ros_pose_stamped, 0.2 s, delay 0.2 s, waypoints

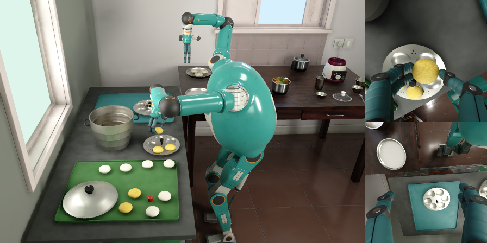R 245 -365 331, 0 0 -100, 0 100 0, 126, tips 0 -75 146, 12 74 147, -12 74 147. L 418 76 74, -1 0 -100, -62 -78 0, 48, tips 0 33 145, 12 -32 147, -12 -32 147. Base. Camera 375 1650 1046, -5 -86 -51, -100 5 2
right_pose: {position: {x: 0.2447, y: -0.3648, z: 0.3315}, orientation: {x: 0.000, y: 1.000, z: 0.000, w: 0.000}}
right_gripper: {position: 0.1261}
right_thumb: {thumb_x: 0.0000, thumb_y: -0.0749, thumb_z: 0.1456}
right_index: {index_x: 0.0115, index_y: 0.0736, index_z: 0.1467}
right_middle: {middle_x: -0.0115, middle_y: 0.0736, middle_z: 0.1467}
left_pose: {position: {x: 0.4182, y: 0.0761, z: 0.0735}, orientation: {x: 0.944, y: -0.331, z: -0.005, w: 0.001}}
left_gripper: {position: 0.0478}
left_thumb: {thumb_x: 0.0000, thumb_y: 0.0327, thumb_z: 0.1454}
left_index: {index_x: 0.0115, index_y: -0.0324, index_z: 0.1468}
left_middle: {middle_x: -0.0115, middle_y: -0.0321, middle_z: 0.1466}
base: {forward: 0.0000, left: 0.0000, turn_left: 0.000}

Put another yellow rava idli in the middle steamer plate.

right_pose: {position: {x: 0.2448, y: -0.3648, z: 0.3313}, orientation: {x: 0.000, y: 1.000, z: 0.000, w: 0.000}}
left_pose: {position: {x: 0.4180, y: 0.0760, z: 0.0543}, orientation: {x: 0.944, y: -0.329, z: -0.003, w: 0.004}}
left_gripper: {position: 0.0338}
left_thumb: {thumb_x: 0.0000, thumb_y: 0.0294, thumb_z: 0.1448}
left_index: {index_x: 0.0115, index_y: -0.0303, index_z: 0.1464}
left_middle: {middle_x: -0.0115, middle_y: -0.0295, middle_z: 0.1469}
